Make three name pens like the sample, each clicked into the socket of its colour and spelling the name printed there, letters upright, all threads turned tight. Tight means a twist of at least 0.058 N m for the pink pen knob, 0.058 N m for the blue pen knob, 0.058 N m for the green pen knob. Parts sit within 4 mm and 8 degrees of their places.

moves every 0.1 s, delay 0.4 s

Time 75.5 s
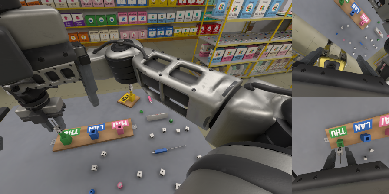C541 R418600317500600500597500524030e489533318 L467537277500600500576500564110e410493235

R517479483500506500500
R529479488500510500500
R540488491500512500500
R546499492500512499500
R546512493499512499500
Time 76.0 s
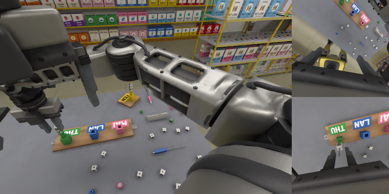C541 R419596313500600500597500524030e490530319 L467537277500600500576500564110e410493235

R542523494499513500500
R537533495499513500500
R531539495500512499500
R526542496500511499500e512515506
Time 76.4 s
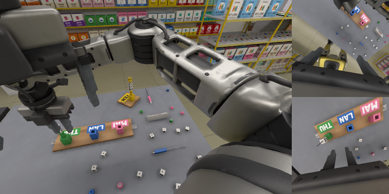C541 R434591309499600501600500508030e503524329 L467537277500600500576500564110e410493235

R523542496500510500500e508517504
R518539497499508500500e505518502
R513536498499506500500
R506528500
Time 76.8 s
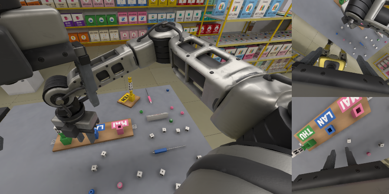C541 R449602307499600500600501491030e514528335 L467537277500600500577500564110e410493235

R502518500
R500509500
hold
hold
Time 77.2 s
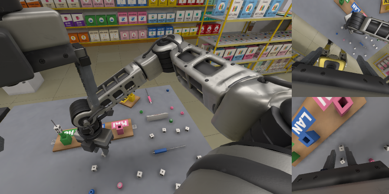C541 R458621306500600500597500477030e516536336 L467537277500600500576500564110e410493235

hold
hold
R500500500500500500470
hold
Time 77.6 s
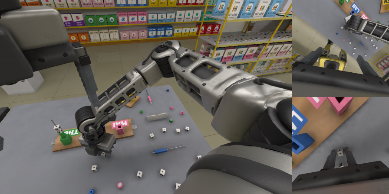C541 R459626306500600500597500476030e516539336 L467537277500600500576500564110e410493235

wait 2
R499498500
R496487504500499500500
R492475510500497500500
R486468520500493499500
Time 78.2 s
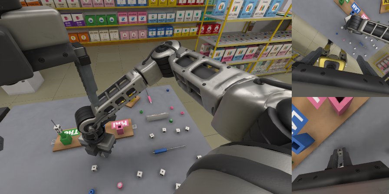C541 R459626306500600500597500476015e516539336 L467537277500600500576500564110e410493235

R479466527500490500500
R474466530500489500500
R471466528500489500500
R467465522500488500500
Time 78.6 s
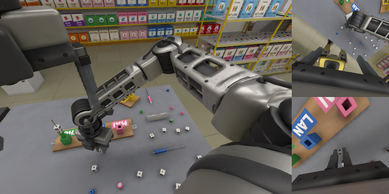C541 R456619309500600500598500480015e517536336 L467537277500600500577500564110e410493235

R464465514501487500500
R461465504501487500500
R460466495500488500500
R460468490500489501500
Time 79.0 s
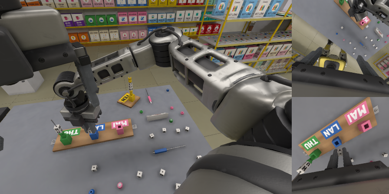C541 R445604320500600499600500496015e514530335 L467537277500600500576500564110e410493235

R463472489500490501500
R473486492500492500500
R484499495501495500500
R493504498
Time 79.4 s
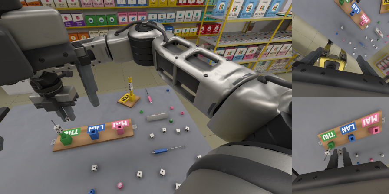C541 R430591321501600499599499512015e501526328 L467537277500600500576500564110e410493235

hold
hold
hold
R500504500
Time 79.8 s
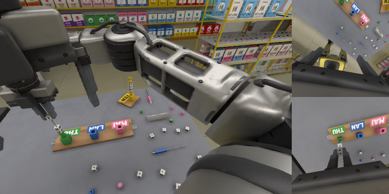C541 R418584317500600500597500524015e490525318 L467537277500600500576500564110e410493235

R500509500
R500517500
R500521500
R500521500
R499518500
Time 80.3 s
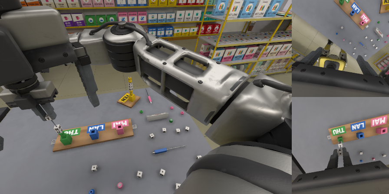C541 R418585317500600500597500524015e490525318 L467537277500600500577500564110e410493235

R500511500
hold
hold
hold
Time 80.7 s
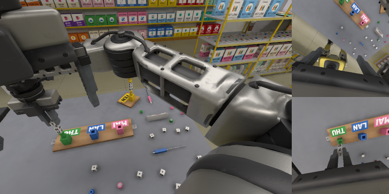C541 R418593317500600500597500524015e489529318 L467537277500600500576500564110e410493235

R500500500500500500516
hold
hold
hold
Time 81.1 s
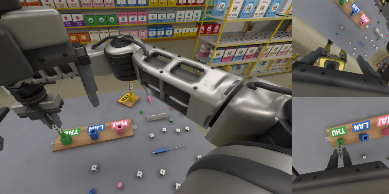C541 R418596317500600500597500524015e489531318 L467537277500600500576500564110e410493235

R498496506
R496488517
R505485523
R525489524
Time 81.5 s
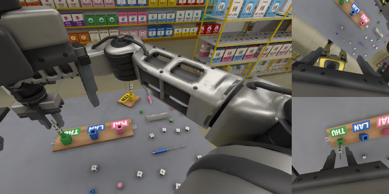C541 R418596317500600500597500524031e489531318 L467537277500600500576500564110e410493235

R540494524
R546497524500499500500
R547500523
R548501523
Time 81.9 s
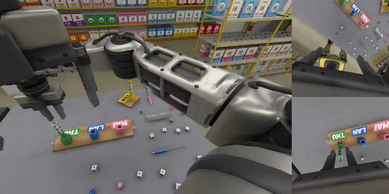C541 R419591324500600500597500524031e490529319 L467537277500600500576500564110e410493236

R548501524e546494518
R547502524499499500500
R546507522
R545512522
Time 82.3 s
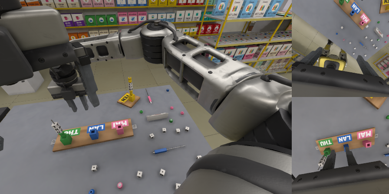C541 R438590335500600500597500525031e508526332 L467537277500600500577500564110e410493235

R544518522
R542523521500499499500
R540529519
R537532519
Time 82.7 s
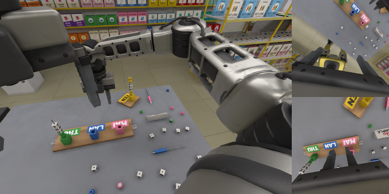C541 R458593345499600500597501526031e527525339 L467537277500600500576500564110e410493235

R536533518
R536532517501499500500
R532532515e518509498
R525533512
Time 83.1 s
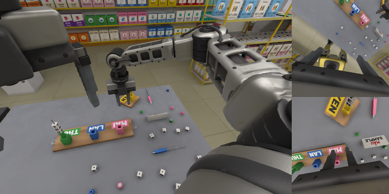C541 R476603354500600499596500527031e543530341 L467537277500600500576500564110e410493235

R516529509
R507523504
R501515501
hold
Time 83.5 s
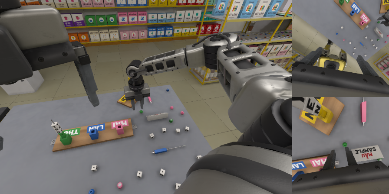C541 R490617361500600500596500528031e553534340 L467537277500600500576500564110e410493235

hold
hold
hold
R500500500500500500469
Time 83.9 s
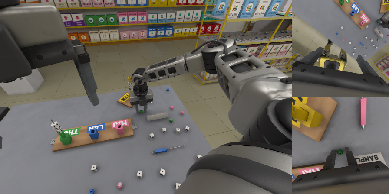C541 R493625363500600500596500528031e554538340 L467537277500600500576500564110e410493235

hold
hold
hold
R499498499
R495489494
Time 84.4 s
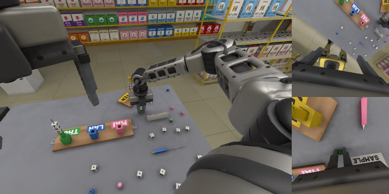C541 R493625363500600500596500528016e553538340 L467537277500600500576500564110e410493235

R489478487
R480473477
R472473469
R468476464
R467478463e478487502
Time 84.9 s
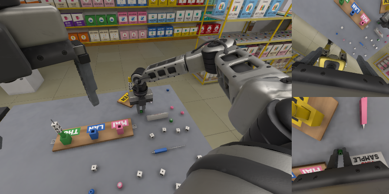C541 R493625363500600500596500528016e554538340 L467537277500600500577500564110e410493235

R466479462
R466479463
R464479466
R461478470
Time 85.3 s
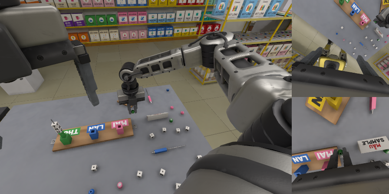C541 R482612350500600501596500528016e549533340 L467537277500600500576500564110e410493235

R457478475
R455478480
R453478485
R452479488
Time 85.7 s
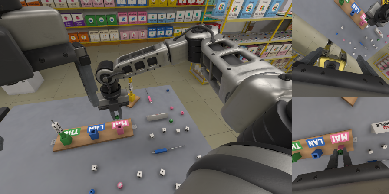C541 R467604334500600501596500528016e536529340 L467537277499600500576500564110e410493235

R451479489
R451479490
R452480491
R455483491
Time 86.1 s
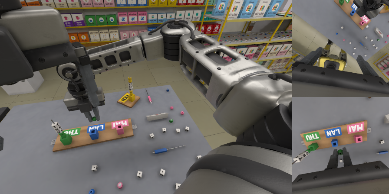C541 R448594325501600500596499528016e518526336 L467537277500600500576500564110e410493235

R467493494
R481503497
R492505500
hold
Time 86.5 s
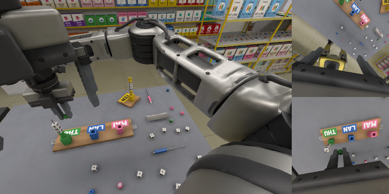C541 R427585320501600500596499528016e499524326 L467537277500600500576500564110e410493235

hold
hold
R500504501
R500507500
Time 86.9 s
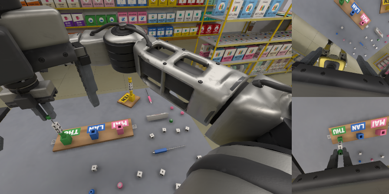C541 R418584317500600500596500528016e490526318 L467537277500600500576500564110e410493235

R500511500
R500512500
R500513500
R500511500
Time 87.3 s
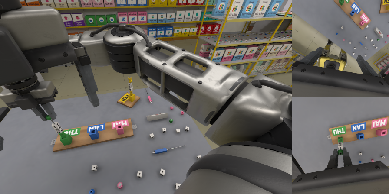C541 R417585318500600500596500528016e489526318 L467537277500600500577500564110e410493235

R500507500
hold
hold
hold
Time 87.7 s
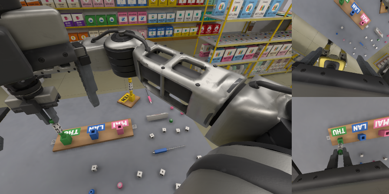C541 R418590318500600500596500528016e489528318 L467537277500600500576500564110e410493235

R500500500500500500513
hold
hold
hold
R500492500 L493503497
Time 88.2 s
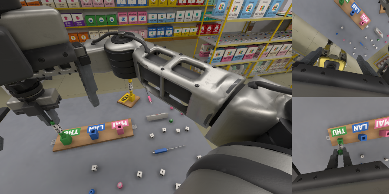C541 R418591318500600500596500528016e489529318 L467537277500600500576500564110e410493235

R500479500500499500500 L481509492
R509472502500496500500 L468514486
R526475507500493500500 L458518481
R542483512500492500500e541483529 L454520479e467520462
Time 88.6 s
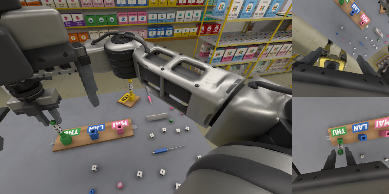C541 R418591318500600500596500528029e489529318 L467537277500600500576500564110e410493235

R549492513499492500500e548487529 L453521479e470521459
R552498512499492500500 L453521479e474522458
R552500513500492499500 L452521479
R553501513500492499500 L453521479
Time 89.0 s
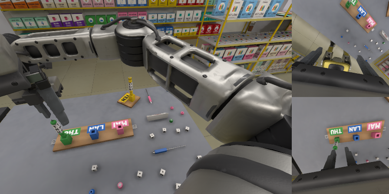C541 R425581320500600501594500535029e495524323 L453544271500600500577500564110e400499227

R553501513500492499500 L453521479
R552501513500492500500 L453521479
R552501513499492500500 L452521479
R552502513499492499500 L452521479e500517458
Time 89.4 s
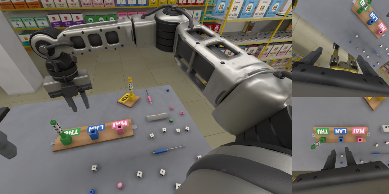C541 R444580325499600500590500544029e515520334 L435552262500600500577500564110e388509208

R552505513500492499500 L453521479
R550511513500492499500 L453520479
R549516513500492499500 L453521479
R546522512500492499500 L452521480
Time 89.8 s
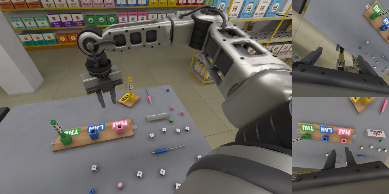C541 R469580331499600500583501556029e538520339 L412562252500600500577500564110e384520189

R544528511500492500500 L453521480
R542532510500492500500 L459518482
R540533510500493500500 L468514486
R539533510500493499500 L480508491
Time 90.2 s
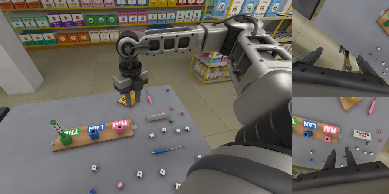C541 R490585337500600500576500565029e560524338 L392571242500600500577500564110e387527173

R540534511500492499500
R540534511500492500500 L499500500
R539533510500493500500
R535533508500494500500
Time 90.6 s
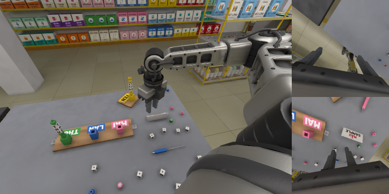C541 R508599342499600500568500573029e577531332 L376578235500600500577500564110e389531165

R528533507500495500500 L500500500
R518530505500496500500
R507524503
R501515500
